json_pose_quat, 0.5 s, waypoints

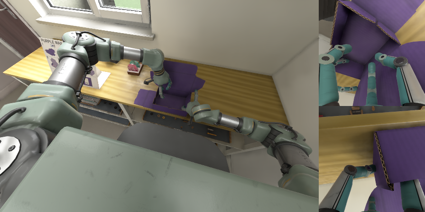R 494 -88 40, 61 11 -79, 40 81 42, 83, tips 0 4 139, 27 23 151, -94 55 129. L 534 101 115, 8 -22 -97, 47 87 -16, 44, tips 0 16 147, 49 -29 147, -14 -8 147. Base. Head 15 59. Camera 92 18 658, 49 13 -86, 26 -97 0
{"right": {"position": [0.494, -0.088, 0.040], "rotation": [0.290, 0.269, 0.907, 0.146], "gripper": 0.083, "thumb": [0.000, 0.004, 0.139], "index": [0.027, 0.023, 0.151], "middle": [-0.094, 0.055, 0.129]}, "left": {"position": [0.534, 0.101, 0.115], "rotation": [0.064, 0.237, 0.964, -0.097], "gripper": 0.044, "thumb": [0.000, 0.016, 0.147], "index": [0.049, -0.029, 0.147], "middle": [-0.014, -0.008, 0.147]}, "base": [0.000, 0.000, 0.000], "head": [0.262, 1.032]}

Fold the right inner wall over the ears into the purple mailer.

{"right": {"rotation": [0.292, 0.267, 0.907, 0.145], "gripper": 0.081, "thumb": [0.000, 0.012, 0.133], "index": [0.021, 0.014, 0.149], "middle": [-0.095, 0.055, 0.129]}, "left": {"position": [0.533, 0.029, 0.106], "rotation": [0.078, 0.108, 0.961, -0.243], "gripper": 0.030, "thumb": [0.000, 0.017, 0.147], "index": [0.030, -0.017, 0.147], "middle": [-0.014, -0.009, 0.147]}, "head": [0.259, 1.032]}
